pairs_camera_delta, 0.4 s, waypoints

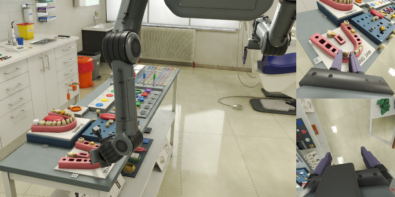R 566 -193 1583, -3 93 37, 97 11 -22, 94. L -198 228 1152, -39 28 88, 89 -14 44, 24. Base. Camera 690, 3 -93 -37

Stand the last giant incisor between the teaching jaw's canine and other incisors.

R: position x=+0 y=+0 z=+0 | L: position x=-1 y=-24 z=-4 rotation rx=-0.4 ry=+0.1 rz=+0.4
